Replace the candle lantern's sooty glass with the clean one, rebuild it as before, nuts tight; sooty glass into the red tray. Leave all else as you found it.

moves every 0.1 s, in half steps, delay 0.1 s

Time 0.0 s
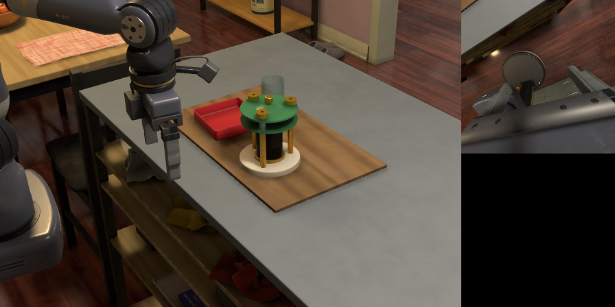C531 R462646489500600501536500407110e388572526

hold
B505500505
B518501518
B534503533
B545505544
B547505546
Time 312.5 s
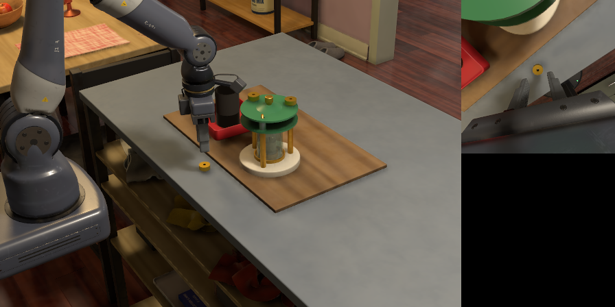C531 R473695580500600500518500402036e418574559

R498532498500474500500
R498528498500484500500
R500516500
R500504500
hold
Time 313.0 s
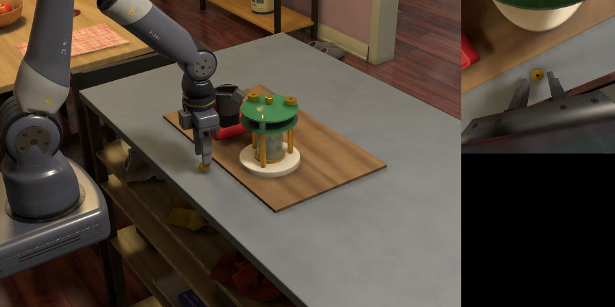C531 R473702580500600500535500406036e424577562

hold
R500514500
R500528500
R500530500
R500522498
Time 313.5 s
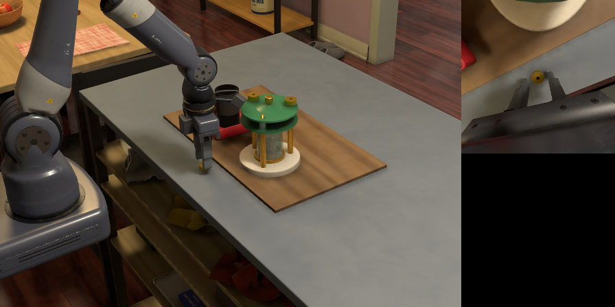C531 R473706580500600500534500406036e426578562

R500512498
R500504498
hold
hold
R498498500500500500464
hold
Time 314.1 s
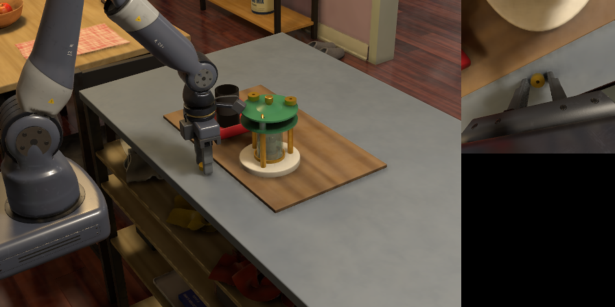C531 R473708580500600500534500406036e429579563

hold
R500500498
hold
hold
R500476498500498500500
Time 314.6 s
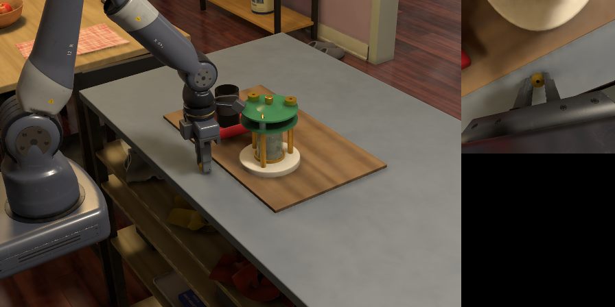C531 R473708580500600500534500406023e429579563

R500450498500496500500
R502442500500484500500
R504446499500470500500
R506450497500464500500
R505450495500462500500
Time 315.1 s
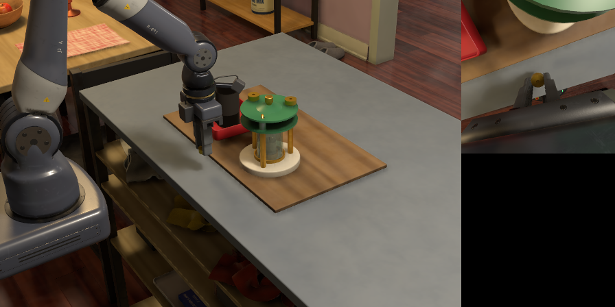C531 R473697580500600500546500411023e421575560

R510450497500462502500
R514450496500462502500
R519452493500464500500
R521456493500464500500
R525458492500462500500
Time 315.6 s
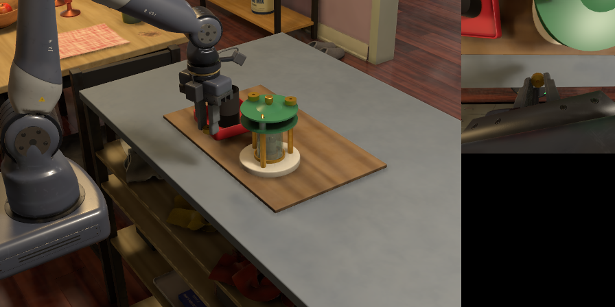C531 R477683579500600500576500435023e414573557

R527460492500464500500
R531460489500464500500
R535464489500464500500
R537468488500462500500
R539470490500462500500
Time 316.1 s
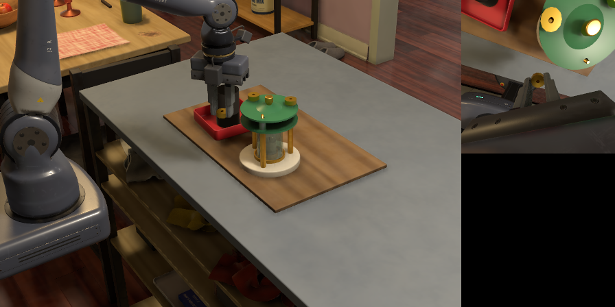C531 R486673576500600500594500465023e414573556

R541474488500464500500
R543478487500464500500
R545482487500464498500
R546484485500462498500
R546490485500462500500
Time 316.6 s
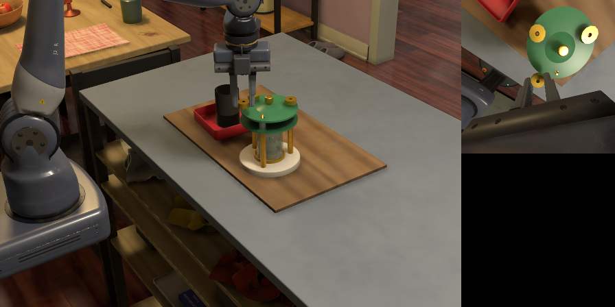C531 R497666573500600500600500500023e421575556

R543498487500466500500
R529508492500476500500
R512516496500488500500
hold
R500504500
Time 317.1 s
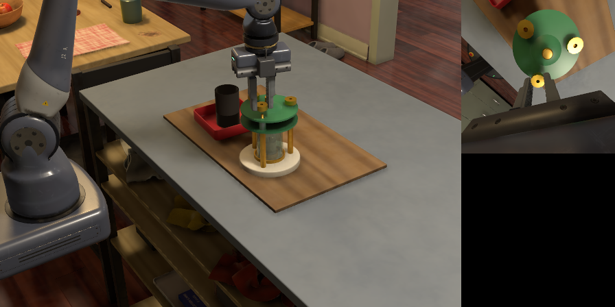C531 R505668571499600500598501522023e428578556

hold
hold
hold
R498502498
R500506498
R500510498
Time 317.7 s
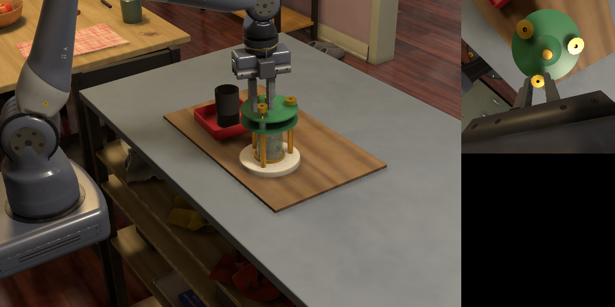C531 R506669571500600500598500522023e429578556

R498510500
R498510500
R500510498
R500506498
R500498500
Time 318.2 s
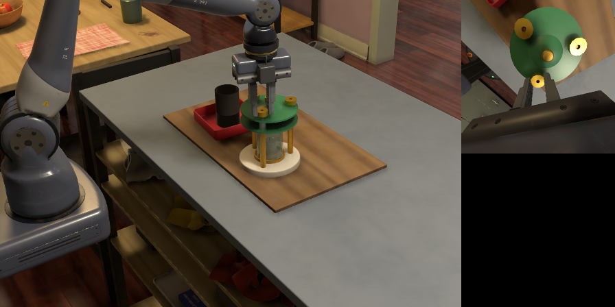C531 R506671571500600500598500522023e430578556

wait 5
R500498500500544498500
R500500500500590498500
R500500500500610498500
R500500500500610498500
R500500500500610498500
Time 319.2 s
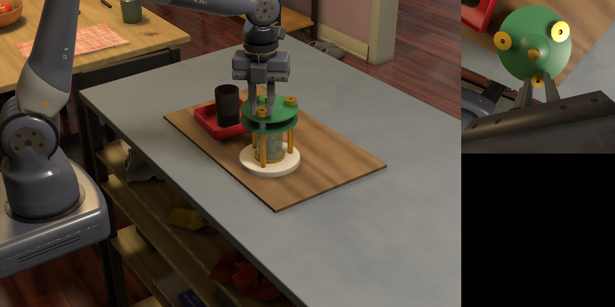C531 R505671571500600500595500470023e430578556

R500500500500608498500
R500500500500608498500
R500500500500610498500
R500500500500610498500
R500500500500610498500
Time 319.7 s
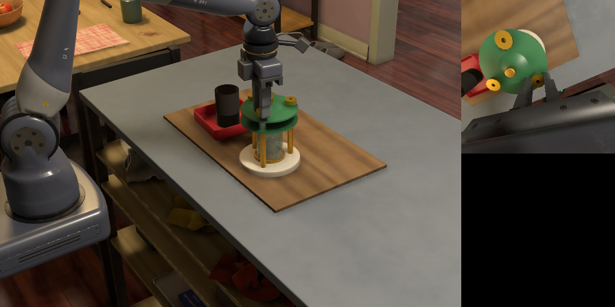C531 R505671571500600500524500403023e430578556

R500500500500610498500
R500500500500610500500
R500500500500610500500
R500500500500608498500
R500500498500608498500
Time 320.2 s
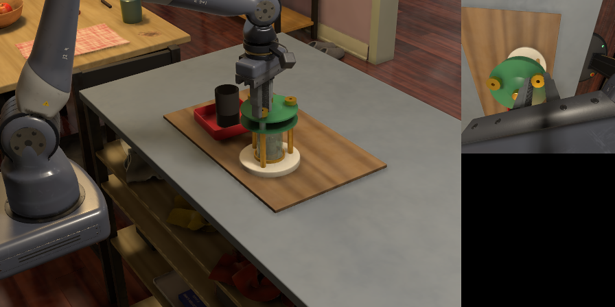C531 R505671571500600500429500430023e430578556

R500500498500610498500
R500500498500610498500
R500500498500610498500
R498500498500610498500
R498500500500610498500
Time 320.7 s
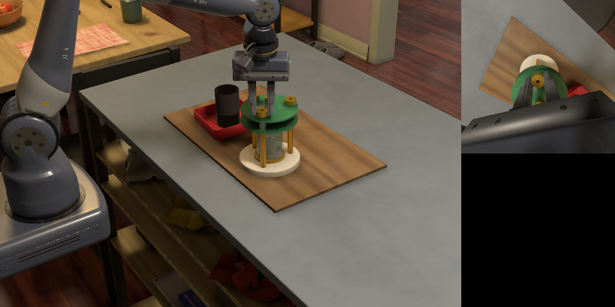C531 R506671571500600500401500514023e429578556

R498500500500610498500
R498500500500602500500
R498500500500564500500
R498500500500524500500
hold
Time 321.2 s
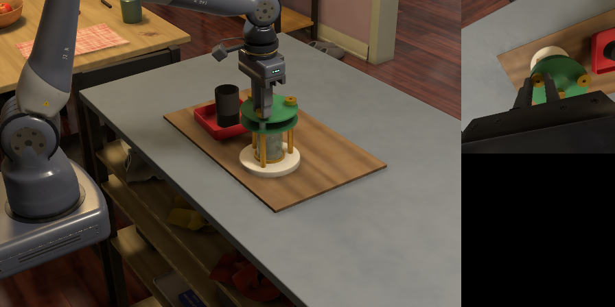C531 R506671571500600500457500590023e429578556

hold
R498500500500500500510
R498500500500500500509
hold
hold
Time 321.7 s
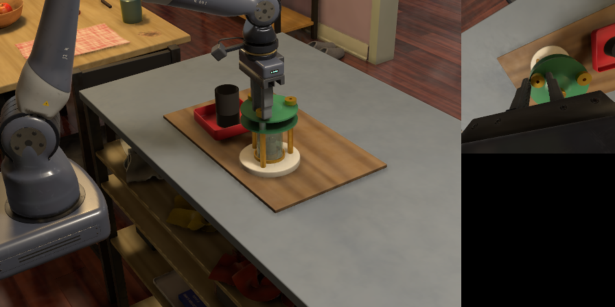C531 R505671571500600500459500591033e429578557

R500498498500492500500
R500498498500452500500
R498498498500412500500
R498500498500392500500
R500500500500388500500
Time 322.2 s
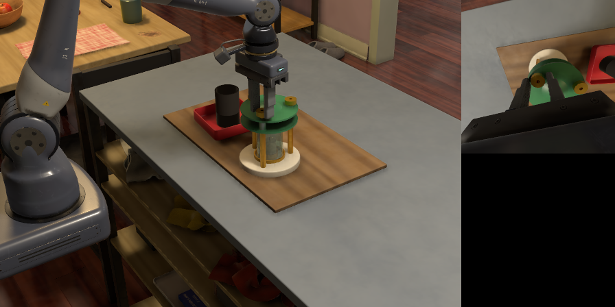C531 R505671571500600500431500572032e429578557

R500498500500388500500
R498498500500388500500
R498498498500388500500
R500500498500388502500
R500500498500388502500
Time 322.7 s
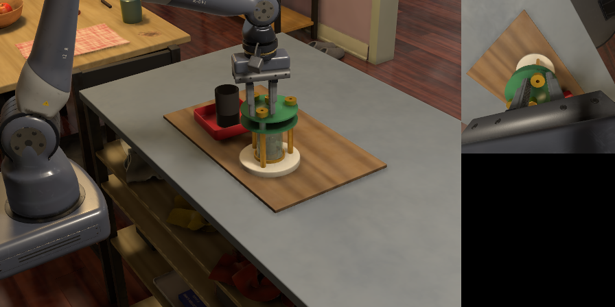C531 R505671571500600500403500476032e429578556

R498500500500388500500
R498498500500388500500
R498498498500388500500
R500498498500388500500
R500498498500388500500
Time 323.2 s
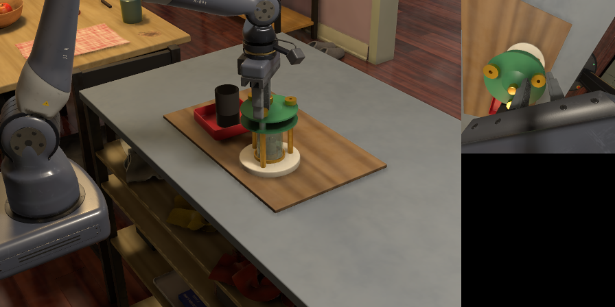C531 R505671571500600500462500407032e429578556

R500498500500388500500
R498500500498388500500
R498500500498388500500
R498498498500388502500
R500498498500388502500
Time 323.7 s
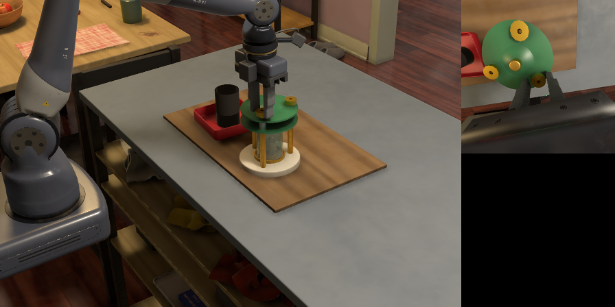C531 R505671571500600500569500428032e429578557

R500500498500388500500
R500500500500388500500
R498498500500388500500
R498498500500388500500
R498498498500388500500
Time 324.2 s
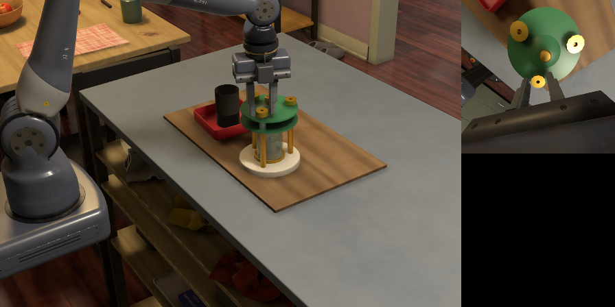C531 R506671571500600500597500524032e429578557

R500500498500388500500
R500500498500396500500
R500500500500436500500
R498498500500476500500
hold
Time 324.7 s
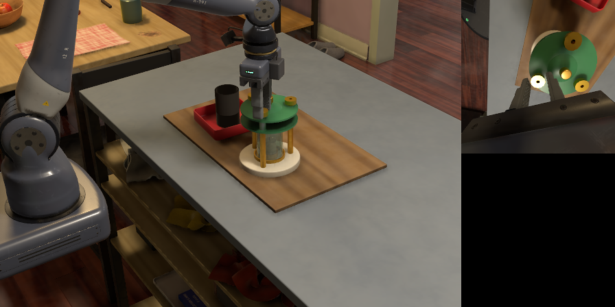C531 R506671571500600500541500591032e429578556

hold
R500500498500502500468
hold
hold
hold
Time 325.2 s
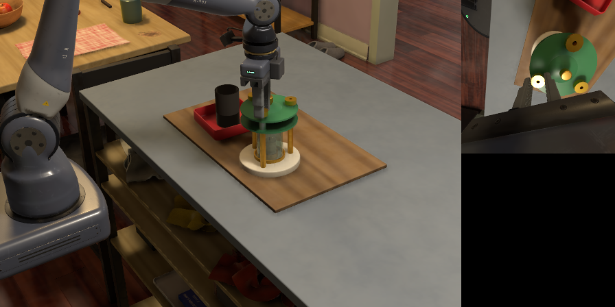C531 R505671571500600500540500592024e429578556

R500498500500506500500
R500498500500542500500
R500498500500582500500
R500498500500600498500
R500498500500604498500
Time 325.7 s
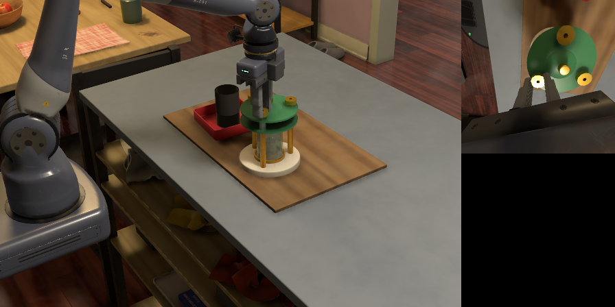C531 R505671571500600500566500575023e429578557

R498498500500604500500
R498498500500604500500
R498498500500604498500
R498498500500604498500
R498498500500602500500
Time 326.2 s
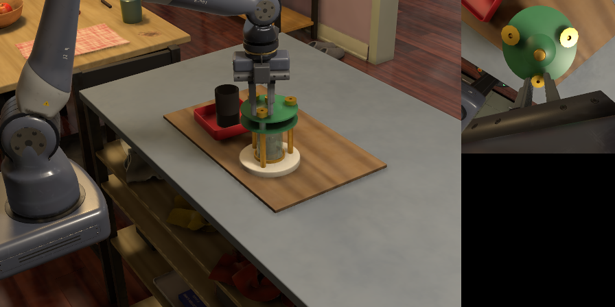C531 R506671571500600500599500487023e429578557

R498500500502604500500
R498500500500604498500
R498500500500604498500
R498500500500606498500
R498500500500606500500
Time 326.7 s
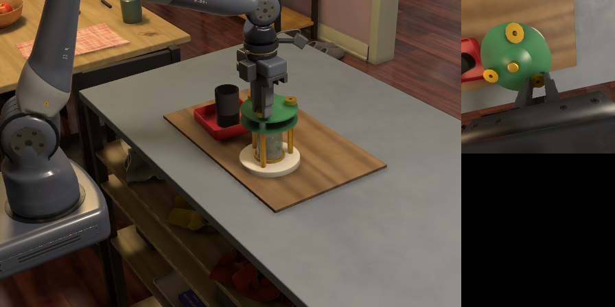C531 R506671571500600500546500411023e430578557

R498500500500602500500
R498500500500602498500
R498500500500604498500
R498500500500606500500
R498500500502604500500
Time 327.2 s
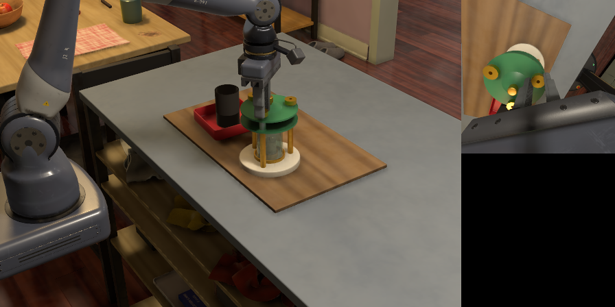C531 R506671571500600500453500412023e430578557

R498500500502604498500
R498500500500604498500
R498500500500604500500
R498500500502604500500
R498500500500604498500
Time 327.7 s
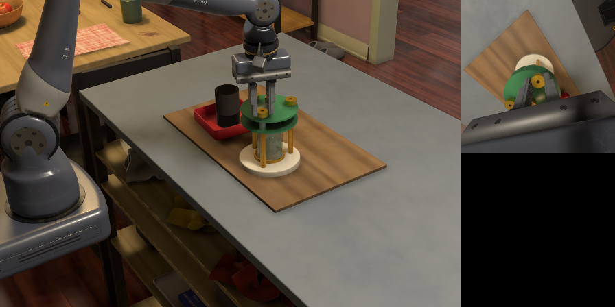C531 R506671571500600500400500490023e430578557

R498500500500604498500
R498500500500604498500
R498500500500604498500
R500500500500596498500
R500500500500560498500
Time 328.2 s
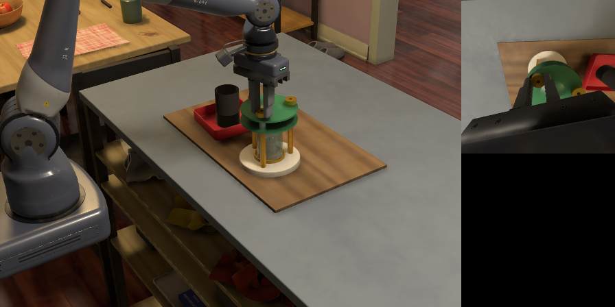C531 R505671571500600500436500577023e429578557

R500500500500522500500
hold
hold
R500500500500500498510
R500500500500500498509
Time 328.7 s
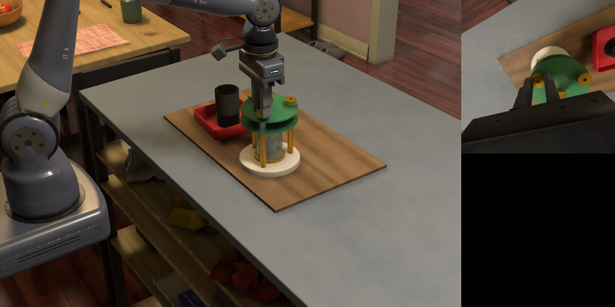C531 R505671571500600500459500591023e430578557

hold
hold
R498498498500492500500
R498498500500454502500
R498498500500412502500
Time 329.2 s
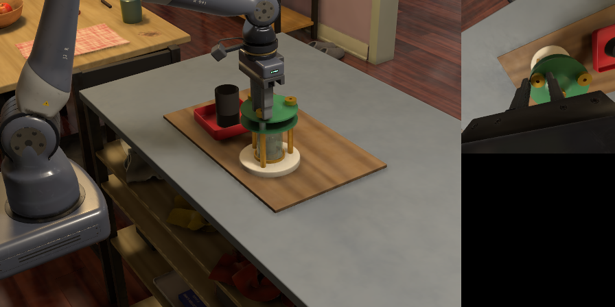C531 R506671571500600500458500591032e429578557

R500500500500392500500
R500500498500388500500
R498498498500386500500
R498498498500388502500
R498500498500390502500
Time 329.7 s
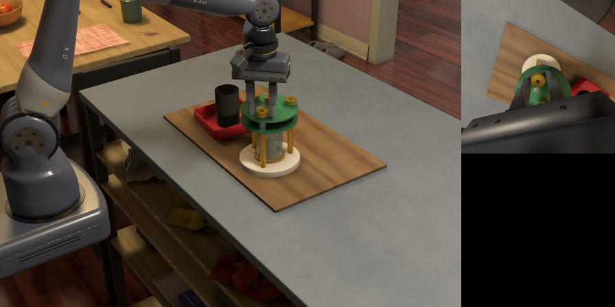C531 R506671571500600500402500517032e429578557

R500500500500388500500
R500500500500386500500
R498498500500388502500
R498498498500388502500
R500498498500388500500
